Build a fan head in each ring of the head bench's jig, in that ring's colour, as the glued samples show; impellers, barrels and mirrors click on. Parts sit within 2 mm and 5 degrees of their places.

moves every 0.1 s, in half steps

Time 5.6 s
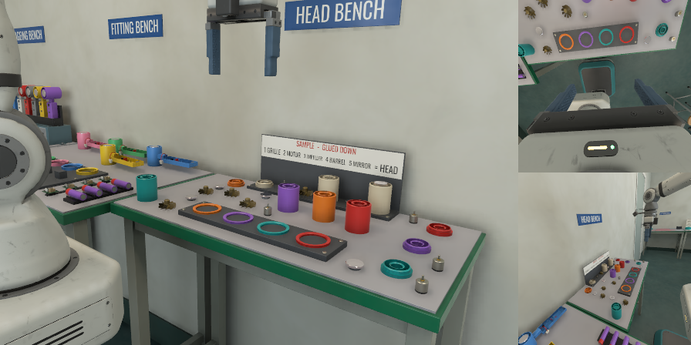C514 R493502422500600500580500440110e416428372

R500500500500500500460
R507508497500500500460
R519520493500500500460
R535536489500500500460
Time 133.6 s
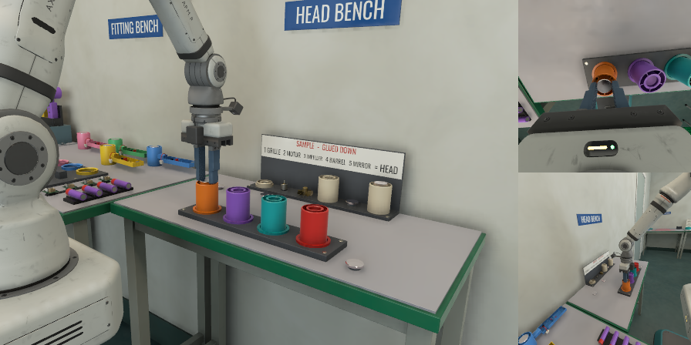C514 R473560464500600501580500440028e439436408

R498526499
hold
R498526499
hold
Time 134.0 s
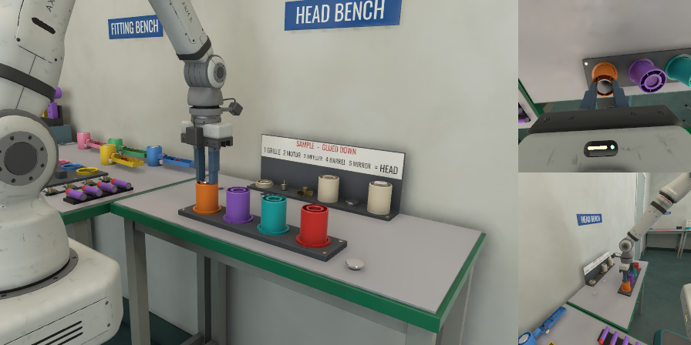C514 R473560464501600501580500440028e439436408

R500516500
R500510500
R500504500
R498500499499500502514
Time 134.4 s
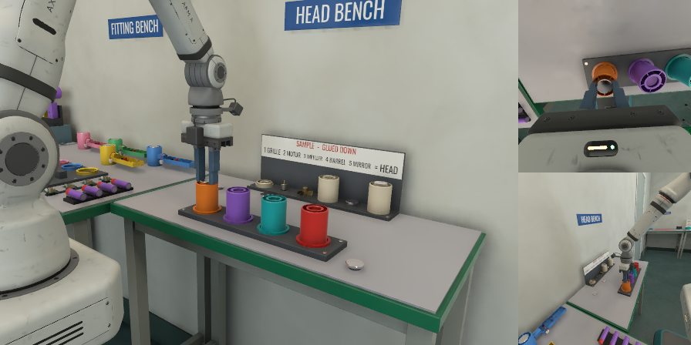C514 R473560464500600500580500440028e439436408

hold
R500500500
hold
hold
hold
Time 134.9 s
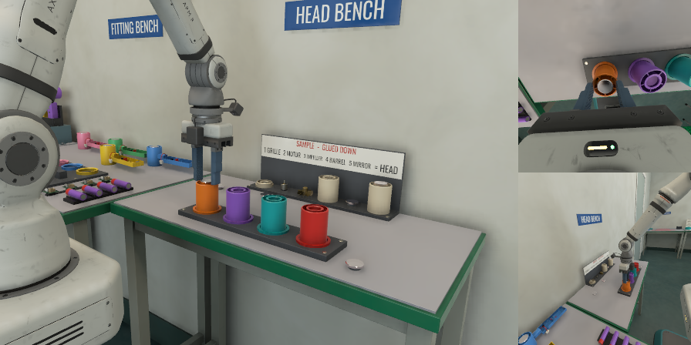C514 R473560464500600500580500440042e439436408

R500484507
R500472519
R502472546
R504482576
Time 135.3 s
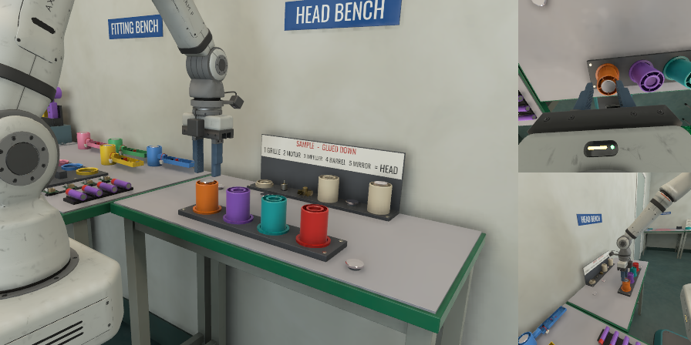C514 R473556468500600500580500440042e439436408

R505492598
R502496605
R501500607
R503506608501500498500
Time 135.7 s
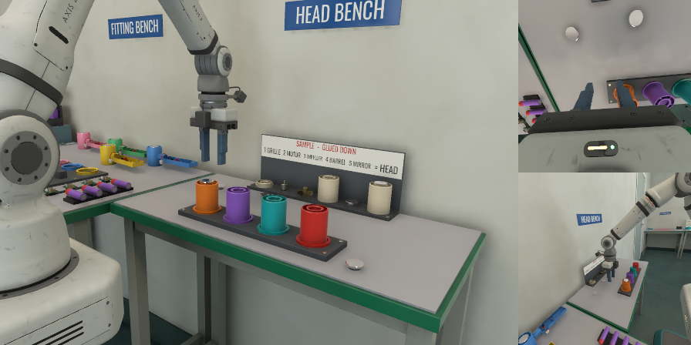C514 R474555490499600499580500440042e441443422

R505516605
R503528601
R502550587
R501568569
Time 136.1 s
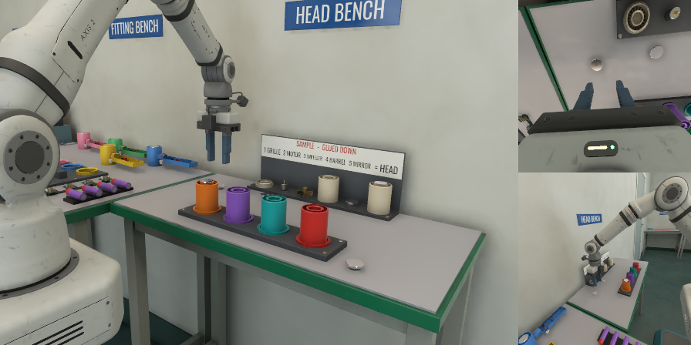C514 R474561511500600499580500440042e444454437

R500564540
R501548517
R501528503
R500516500
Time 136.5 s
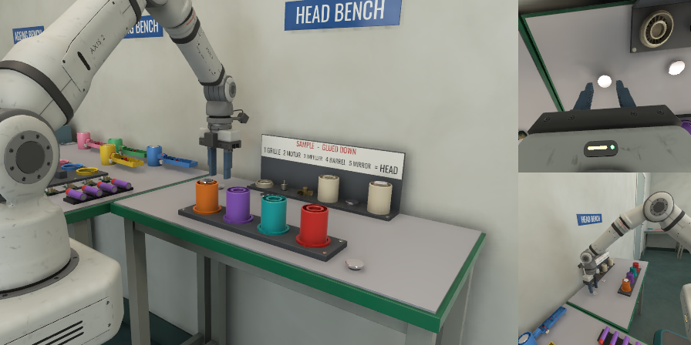C514 R475572516500600500580500440042e446462444

hold
hold
hold
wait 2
R498510496
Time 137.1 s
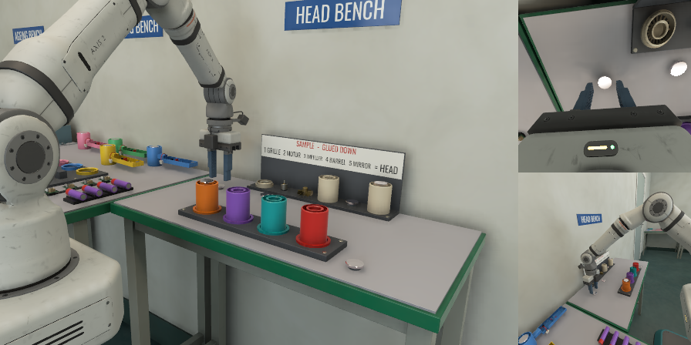C514 R475572516500600500580500440042e446462444

R497518493
R497522493
R499518497
R500514500
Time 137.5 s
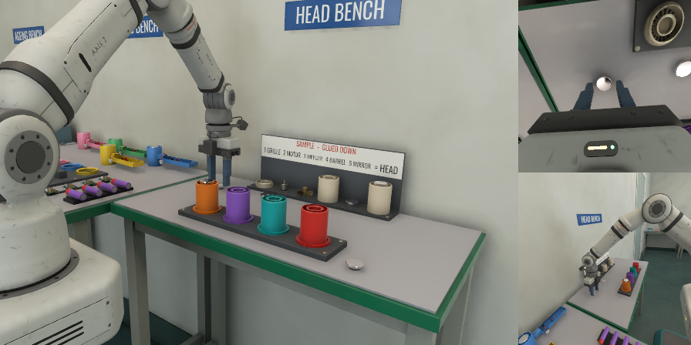C514 R474576515500600500580500440042e447463445

R500508500500500500460
R499504502500500500460
R501500503500500500460
hold
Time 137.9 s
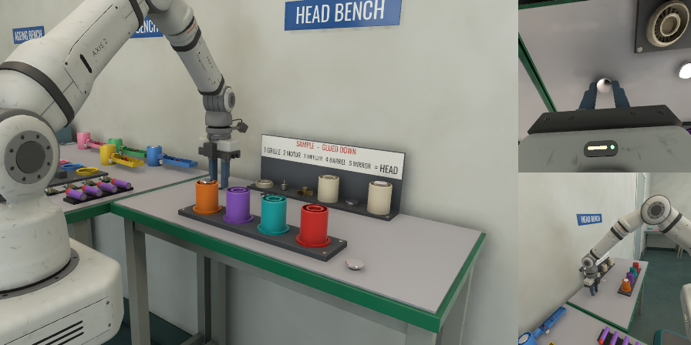C514 R474578516500600500580500440029e447464446

hold
hold
R501498498
R500488496
R503476488
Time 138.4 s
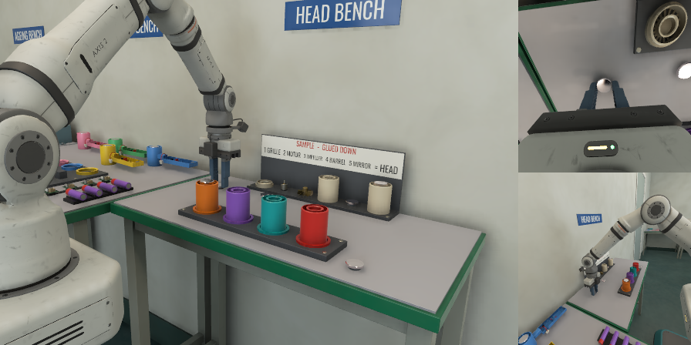C514 R474577516500600500580500440028e447464445

R509464463
R516460437
R522458417
R523462408
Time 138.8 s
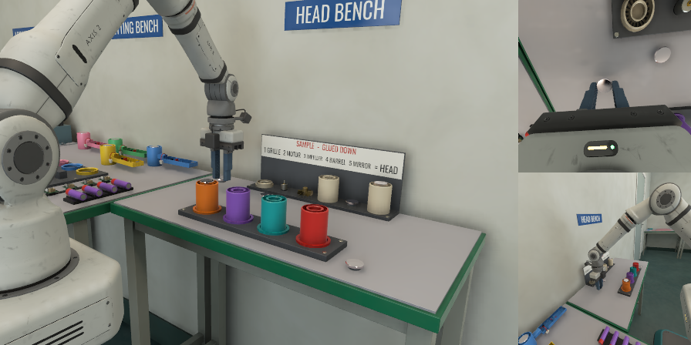C514 R477569504500600500580500440028e447454436

R526464403
R527466401
R527468401
R525470400
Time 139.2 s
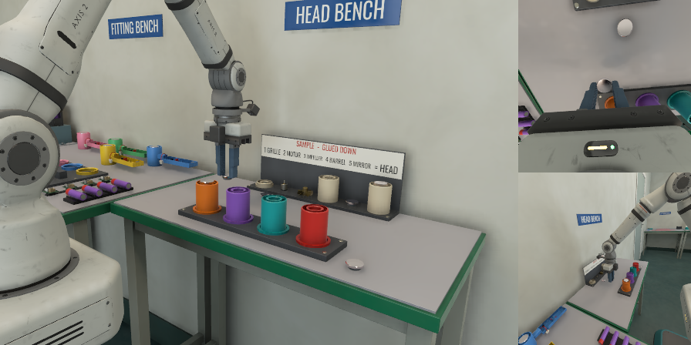C514 R483562483500600501580500440028e446444421

R525470400
R525470400
R527472401
R525476404
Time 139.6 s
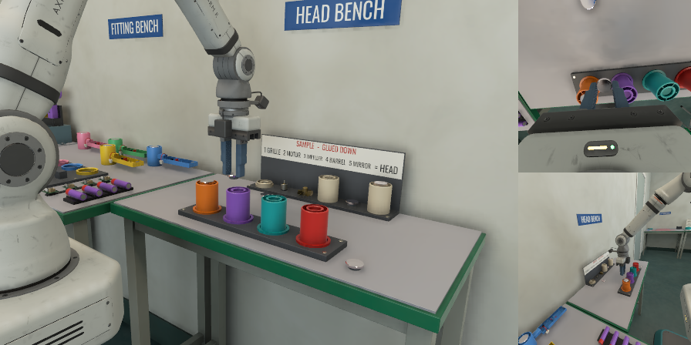C514 R488556462500600500580500440028e444437407

R519488425
R512498451
R508504477
R503506492
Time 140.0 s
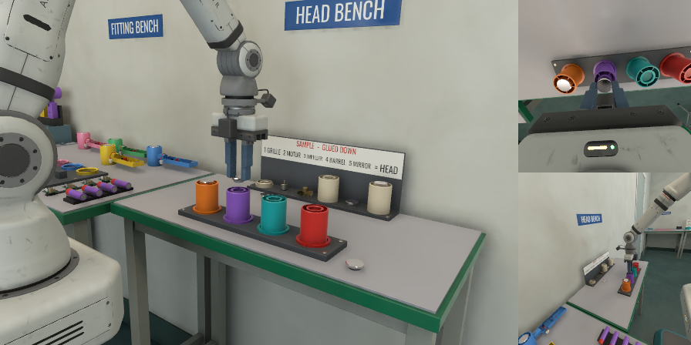C514 R491554451500600500580500440028e443434400

hold
hold
hold
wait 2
R500510500
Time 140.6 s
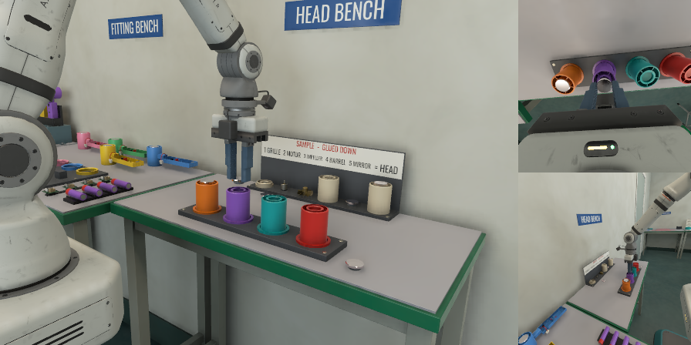C514 R491555450500600500580500440028e444434400

R498518499
R498518499
R498514499
R500512500
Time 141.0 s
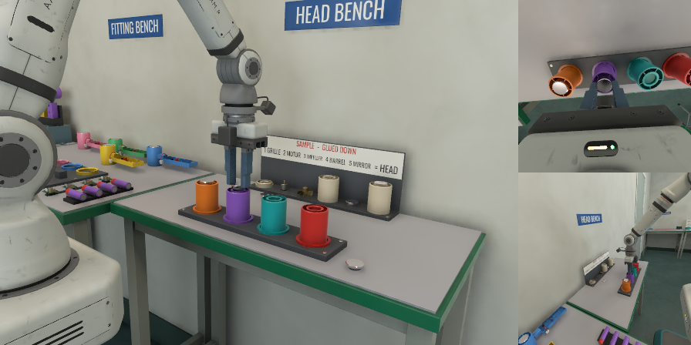C514 R491558450500600500580500440028e445435402

R500512500
R500512500
R500514500
R500520500
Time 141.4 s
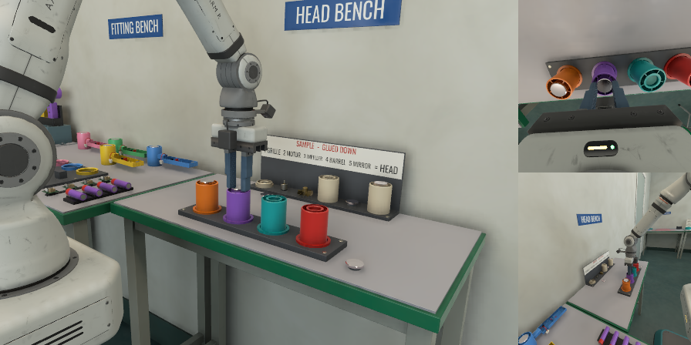C514 R491560450501600500580500440028e446436403

R500524500
R500528500
R500528500499500502500
hold
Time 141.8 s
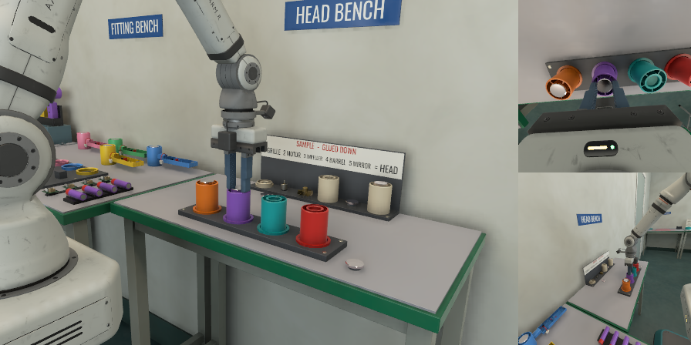C514 R491560450500600501580500440028e446436403

R500524500
R500518500
R500510500
R500504500
R500500500499500502514
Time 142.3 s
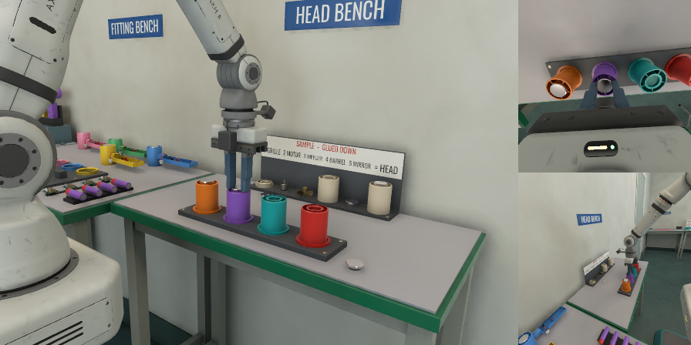C514 R491560450500600500580500440028e446436403

hold
R500500500500500500500
hold
hold
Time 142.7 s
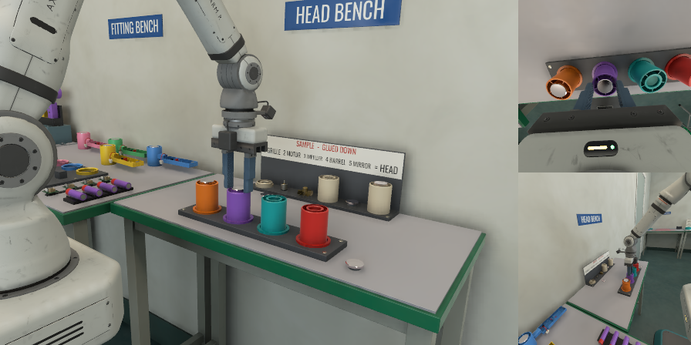C514 R491560450500600500580500440042e446436403

hold
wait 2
R501484503
R504472512
R511478538
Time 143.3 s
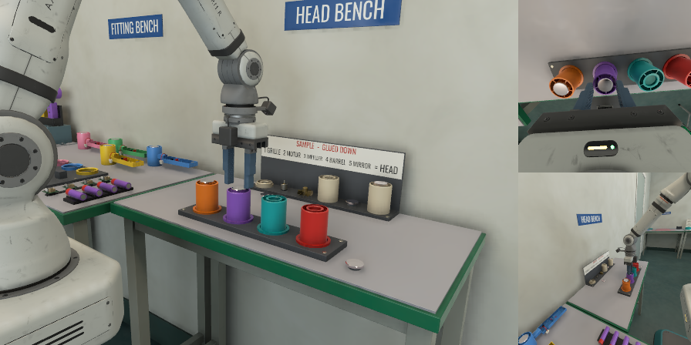C514 R491558451500600500580500440042e445435402

R521494568
R528504586
R530504592
R528506594
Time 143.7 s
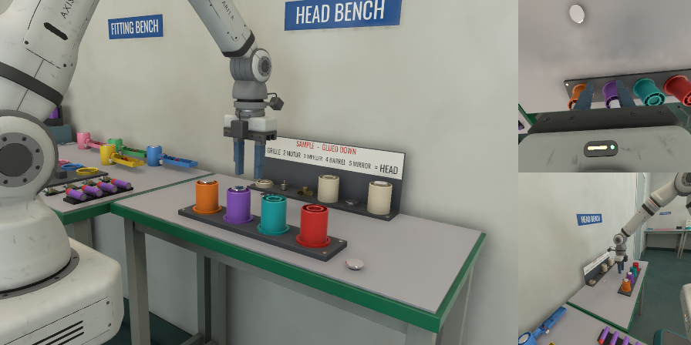C514 R496557465500600500580500440042e450441412

R530510595
R530516595
R531524590
R526540583
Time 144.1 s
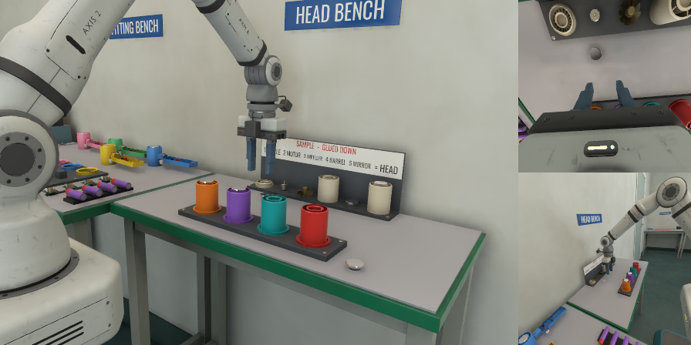C514 R503560487500600499580500440042e457451425

R523554569
R513554544
R506542520
R501524506
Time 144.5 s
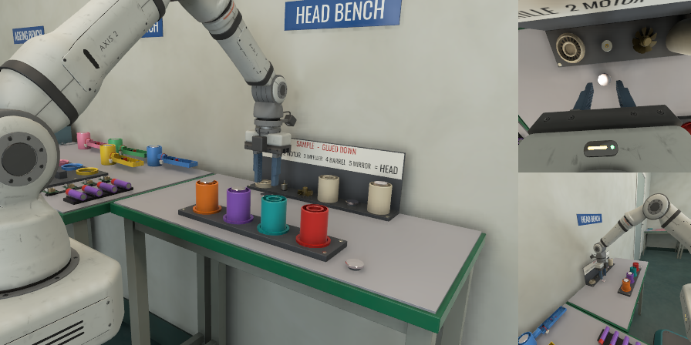C514 R506570498500600500580500440042e462461435

R500514500
hold
hold
hold
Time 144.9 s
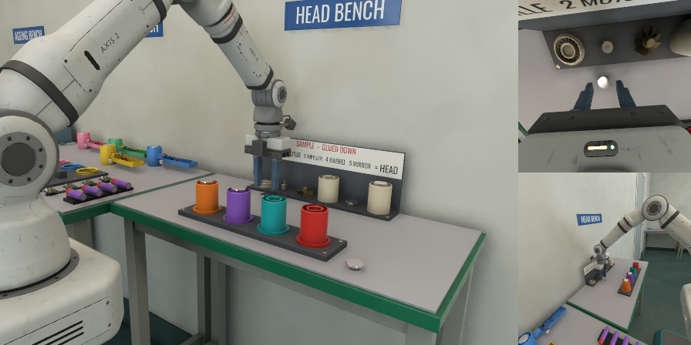C514 R506572498500600500580500440042e462461435

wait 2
R499510497
R497518493
R498522496
R498516499
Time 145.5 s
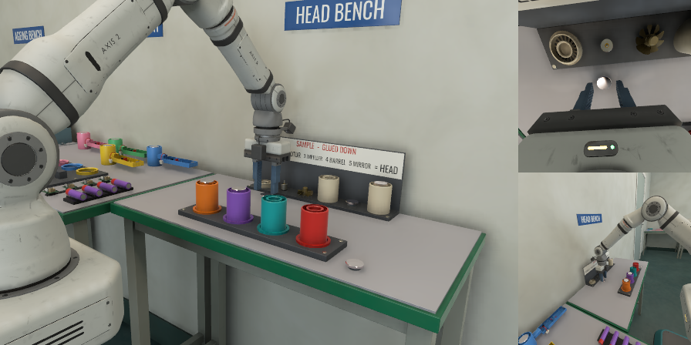C514 R506575497500600500580500440042e462462436

R500514500
R500510500500500500460
R500506500500500500460
R502500501500500500460
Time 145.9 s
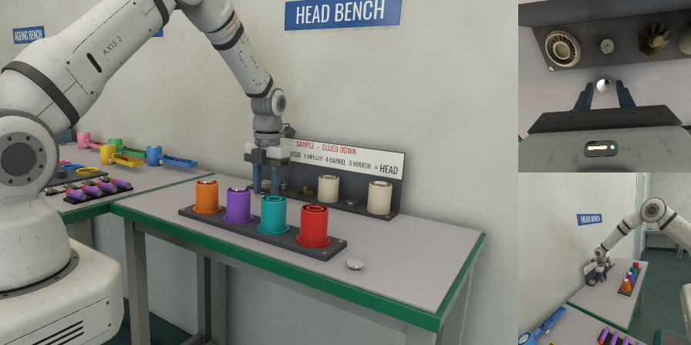C514 R506578497500600500580500440038e463463436

R502498501500500500462
hold
hold
R498498499
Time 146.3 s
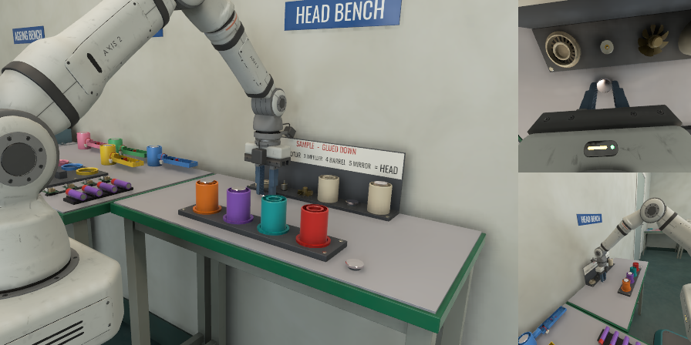C514 R506577497500600500580500440028e463463436

R499486494
R501474487
R502462459
R503458431
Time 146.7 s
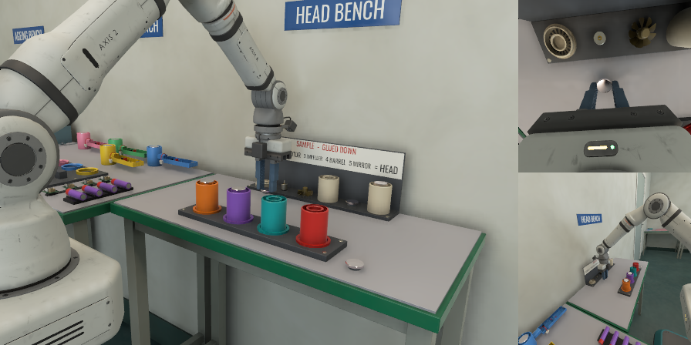C514 R506573494500600500580500440028e462459433

R505454409
R507456398
R506458393
R504460392
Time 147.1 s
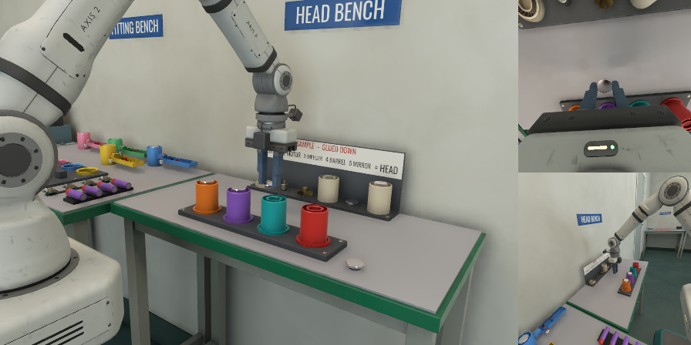C514 R508563470500600501580500440028e459448418

R504462392
R507464391
R508466389
R506470393
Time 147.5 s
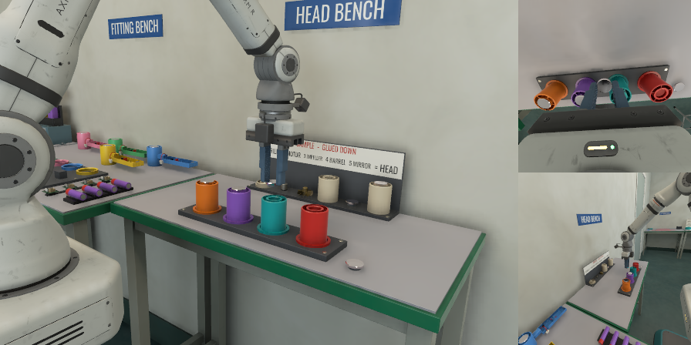C514 R509555447500600501580500440028e454439403

R505484418
R504496446
R503506473
R501508491
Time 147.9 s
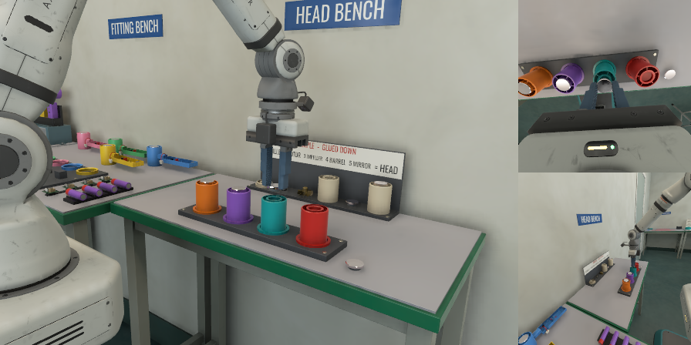C514 R509555437500600500580500440028e451436397

hold
hold
hold
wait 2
R500508500
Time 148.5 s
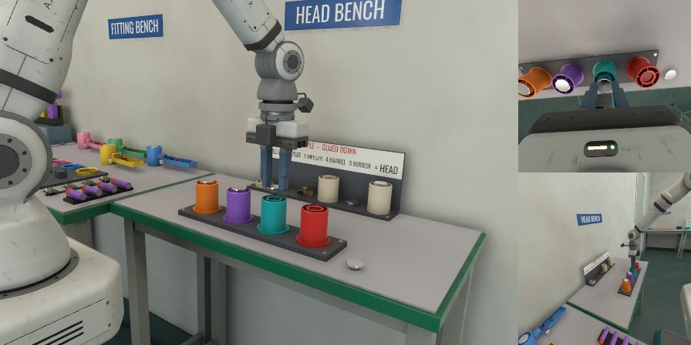C514 R509555437500600500580500440028e452436397

R498516499
R498518499
R498514499
R501512498
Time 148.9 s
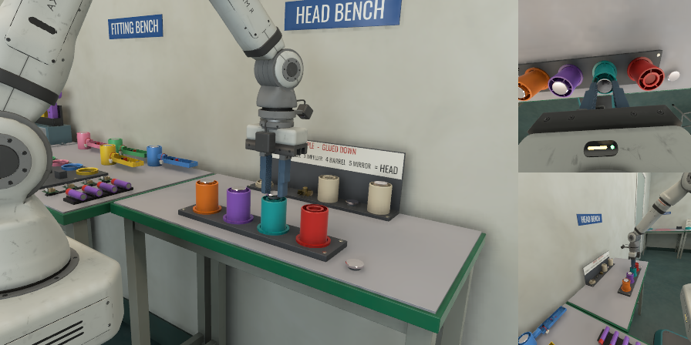C514 R509559437500600500580500440028e453437398

R501512498
R500514500
R499516502
R500520500
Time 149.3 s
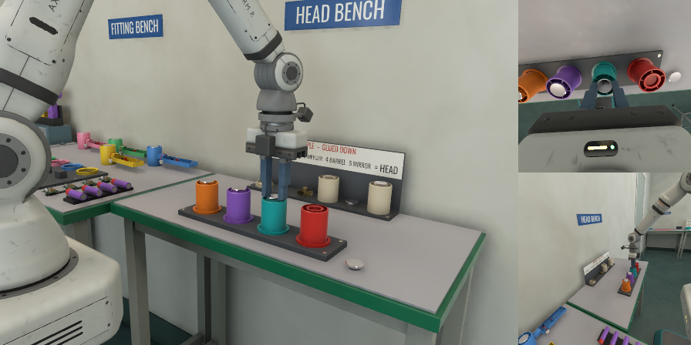C514 R509560437500600500580500440028e454437399

R500524500
R500526500
R500526500
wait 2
R500518500
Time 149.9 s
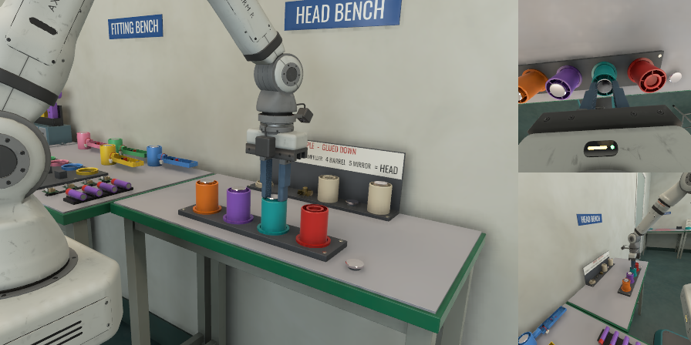C514 R509560437500600500580500440028e455438399

R500510500
R500504500
R500500500500500500514
hold
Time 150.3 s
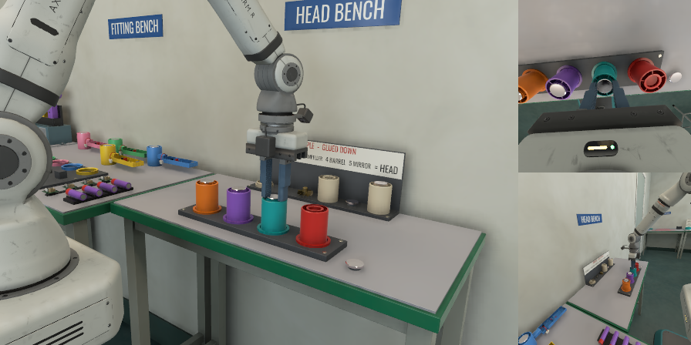C514 R509560437500600500580500440028e454438398

hold
hold
hold
hold
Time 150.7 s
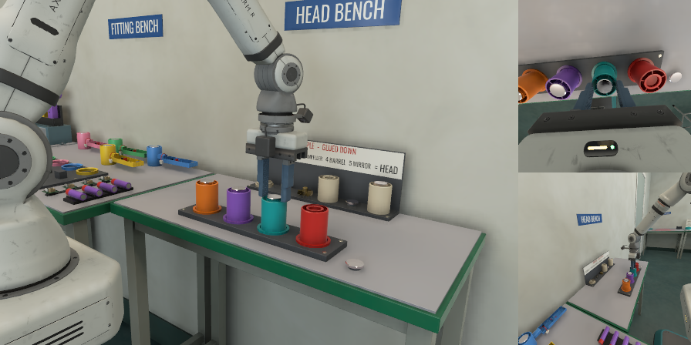C514 R509560437500600500580500440042e454437399

R503486495
R512472489
R531472470500500500503
R550482451
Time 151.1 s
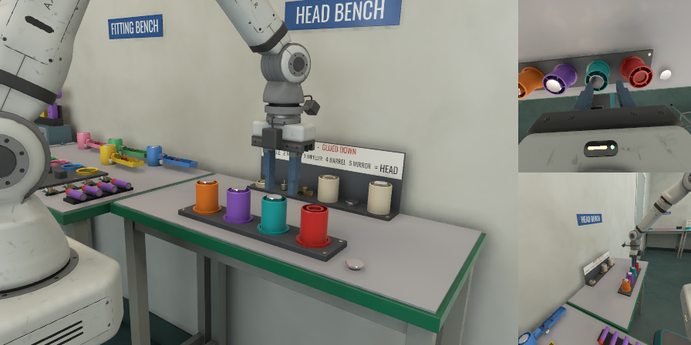C514 R512556434500600500580500440042e453436396

R564490436
R570494431
R571498429
R571504429
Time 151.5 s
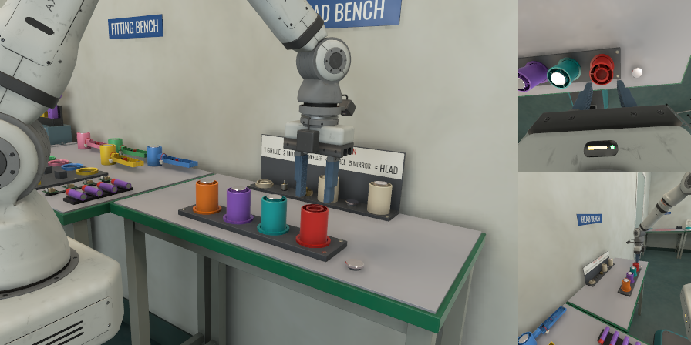C514 R528555418500600500580500440045e460438391

R569514432
R565528435
R552552448
R538570462
